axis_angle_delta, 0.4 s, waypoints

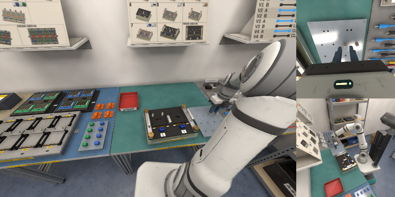R 436 -238 59, 0 1 -100, 21 -98 -1, 24. Base. Camera 6 155 549, 73 4 -68, 6 -100 0

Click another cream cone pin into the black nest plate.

position: 0.3 0.4 -3.1; rotation: -0.78 -0.62 0.06 0.1
base: 0.0 0.0 0.0
